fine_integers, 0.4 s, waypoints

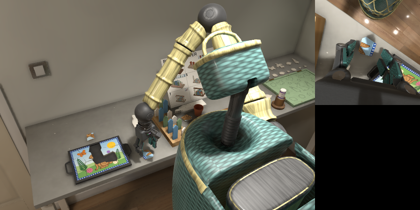R 468 80 61, 1 0 -100, -20 98 0, 71. Base. Camera -345 460 1057, 68 -37 -63, -49 -87 -1
46782,8044,6111,-3137,31195,-19,7075,0,0,0

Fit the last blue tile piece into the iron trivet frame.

46612,7727,5954,-3124,31246,-126,7075,5,0,-5
